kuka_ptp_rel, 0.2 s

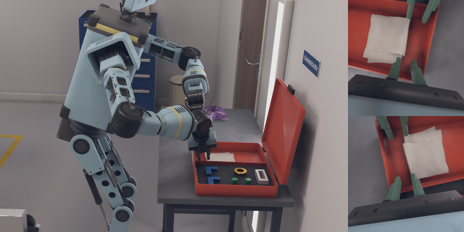R joints 42 70 -44 113 -99 60 -61, 406 -317 49, 16 40 -90, 98 1 18, 26. L joints 95 -8 -107 80 -114 50 6, 409 -199 46, 17 -40 -90, -98 0 -18, 26. Torso joints 470. Base. Camera 231 -2024 887, 3 93 -36, 100 -1 4

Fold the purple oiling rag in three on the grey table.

R: PTP_REL {A1 5.62, A2 -2.12, A3 0.98, A4 -2.40, A5 4.44, A6 8.94, A7 0.65}
L: PTP_REL {A1 1.87, A2 0.70, A3 3.93, A4 -1.78, A5 8.61, A6 2.55, A7 -6.31}
